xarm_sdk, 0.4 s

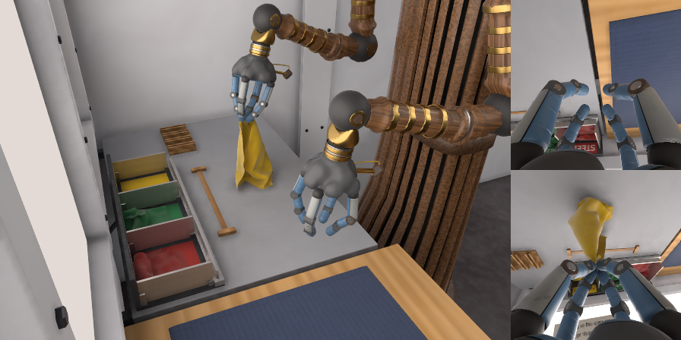R 486 -140 222, 32 15 -94, 65 69 33, 8, tips 0 -12 180, 14 2 181, 1 15 181, -9 -1 179. L 467 310 141, 17 -2 -98, -59 80 -12, 44, tips 0 32 178, 31 0 179, 0 -32 179, -32 0 179. Base. Camera 867 998 794, -29 -79 -54, -94 35 -2
right.set_servo_cartesian([485.9, -139.7, 222.4, 160.5, 7.2, 134.2])
right.set_gripper_position(34)
right.move_thumb(0.0, -12.2, 180.2)
right.move_index(14.3, 1.5, 181.4)
right.move_middle(0.7, 15.3, 180.6)
right.move_ring(-8.6, -0.7, 178.8)
left.set_servo_cartesian([467.0, 310.1, 141.0, -173.0, 7.2, -142.5])
left.set_gripper_position(191)
left.move_thumb(0.0, 31.8, 178.5)
left.move_index(31.3, -0.4, 178.7)
left.move_middle(-0.1, -31.6, 178.7)
left.move_ring(-31.6, 0.2, 178.8)
base.move(0.0, 0.0, 0.0)

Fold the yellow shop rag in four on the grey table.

right.set_servo_cartesian([479.5, -209.8, 151.0, 164.5, 3.7, 134.7])
right.set_gripper_position(0)
right.move_thumb(0.0, 3.2, 171.4)
right.move_index(-9.9, 0.4, 167.5)
right.move_middle(0.0, -6.7, 167.6)
right.move_ring(9.3, -0.3, 167.7)
left.set_servo_cartesian([467.0, 310.1, 140.8, -173.1, 7.2, -142.5])
left.set_gripper_position(190)
left.move_thumb(0.0, 31.9, 178.5)
left.move_index(31.4, -0.4, 178.7)
left.move_middle(-0.1, -31.7, 178.7)
left.move_ring(-32.1, 0.2, 178.9)
base.move(0.0, -0.2, 0.0)
